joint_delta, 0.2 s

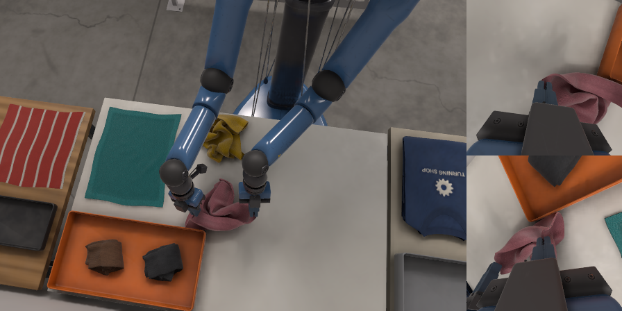R joints 12 33 69 15 -88 4, 675 -286 939, 28 20 -94, -22 -94 -27, 3. L joints -35 38 55 -20 -74 47, 649 -98 926, 45 8 -89, 17 -99 0, 4. Torso joints 742. Base. Camera 833 -123 2039, -31 -6 -95, -14 99 -1

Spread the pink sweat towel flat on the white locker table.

R475479600474460513497 L518470621505427448496 B500500500
